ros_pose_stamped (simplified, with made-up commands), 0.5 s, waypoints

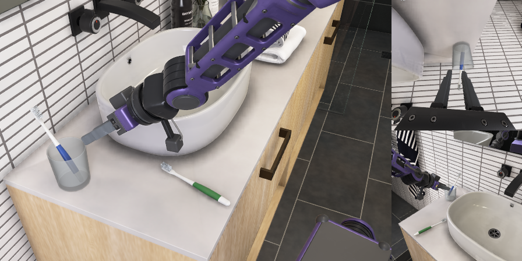R 674 197 121, 75 18 -63, -12 98 13, 23. Camera 177 585 602, 44 -65 -62, -83 -56 0
pose: {position: {x: 0.6736, y: 0.1974, z: 0.1211}, orientation: {x: -0.030, y: 0.903, z: 0.085, w: 0.420}}
gripper: {position: 0.0233}

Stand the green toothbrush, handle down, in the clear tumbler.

pose: {position: {x: 0.5423, y: 0.1242, z: 0.0719}, orientation: {x: 0.018, y: 0.980, z: 0.024, w: 0.199}}
gripper: {position: 0.0363}
